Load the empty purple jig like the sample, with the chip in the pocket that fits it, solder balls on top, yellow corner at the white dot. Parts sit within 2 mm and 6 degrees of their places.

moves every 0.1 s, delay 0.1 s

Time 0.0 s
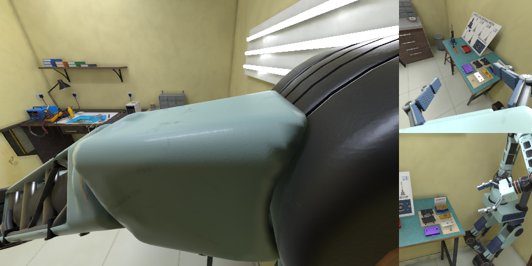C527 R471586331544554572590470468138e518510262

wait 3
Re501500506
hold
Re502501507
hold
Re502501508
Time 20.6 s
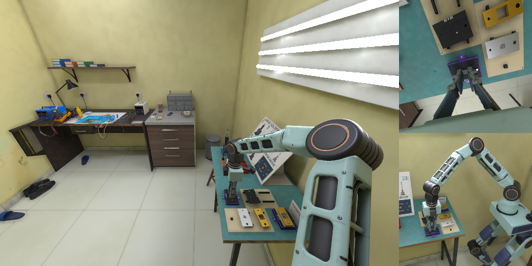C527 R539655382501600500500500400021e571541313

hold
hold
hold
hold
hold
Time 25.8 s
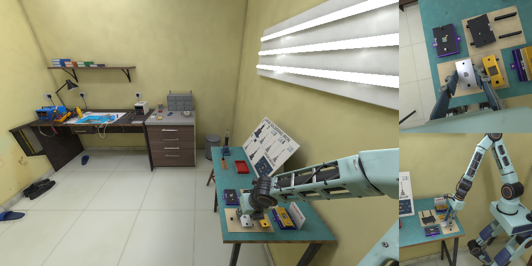C527 R550656354499593536600500504045e583527277

R491480520500501500500
R485483534
R481490540500501500500
R483496538500502500500
R486500530
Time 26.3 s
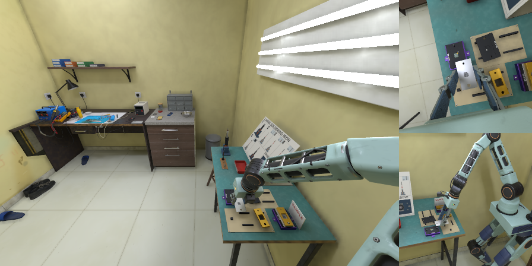C527 R543648369500594535600500502045e582530288

R491503520
R496502510
hold
hold
hold
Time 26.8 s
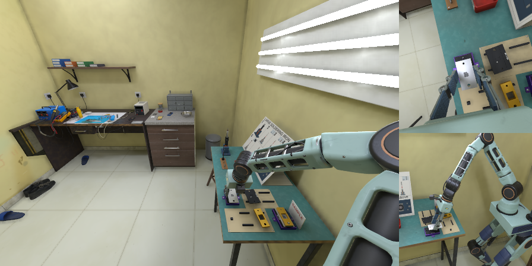C527 R539648377500593536600500501045e581533293

R501502506501500500500
R501504512e504508509
R500506512
R500508509501500500500
R500508505
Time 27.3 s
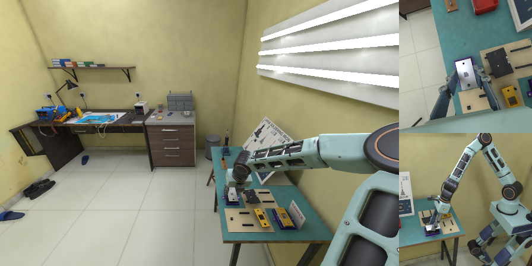C527 R540651381500593536600500501045e582536297

R500508501
R500506500
R500505500
hold
hold
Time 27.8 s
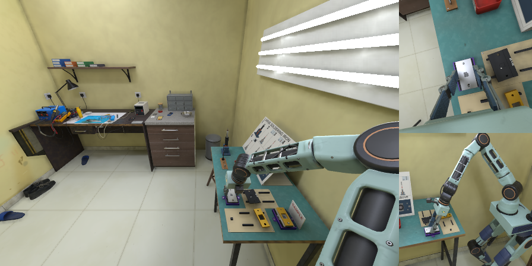C527 R540654382500593537600500501045e582537299

R500500500500500500510
hold
hold
hold
R500499499
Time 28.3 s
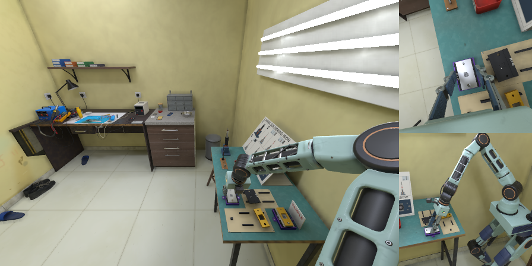C527 R540654382500593537600500501055e582537299

R502492496
R505485491500499500500
R513484482500498500500
R522486474499497500500
R529489468499497500500e516492457
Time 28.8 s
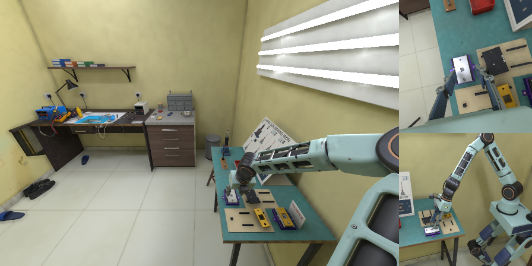C527 R545648375499593537600500504055e584532287

R533492463499496500500
R533496462499496500500
R533500463499496500500
R531504467499497500500
R526506473500498501500
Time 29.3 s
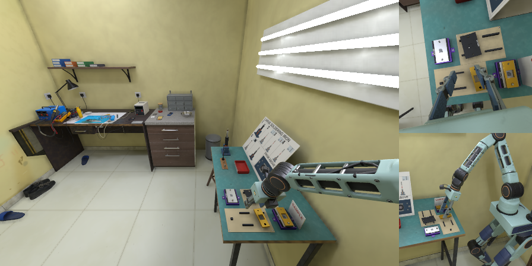C527 R563646355496593536599500510055e592531262

R518510483500498500500
R511512492499498500500
R505508498
hold
hold
